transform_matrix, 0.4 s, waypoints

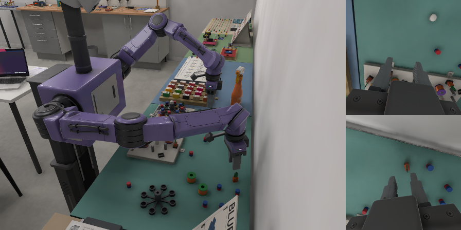R 670 -73 90, 10 6 -99, 41 -91 -1, 29. L 529 266 146, 0 0 -100, 0 -100 0, 44. Base. Camera 638 -798 732, -23 82 -53, 96 27 -1
right matrix: 0.908 0.405 0.103 0.670 0.401 -0.914 0.060 -0.073 0.118 -0.013 -0.993 0.090; gripper: 0.029
left matrix: 1.000 0.000 0.002 0.529 0.000 -1.000 0.001 0.266 0.002 -0.001 -1.000 0.146; gripper: 0.044
base: 0.000 0.000 0.000

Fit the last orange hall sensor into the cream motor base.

right matrix: 0.897 0.424 0.124 0.684 0.419 -0.906 0.062 -0.079 0.139 -0.004 -0.990 0.068
left matrix: 1.000 -0.013 0.009 0.529 -0.013 -1.000 0.001 0.266 0.009 -0.001 -1.000 0.146
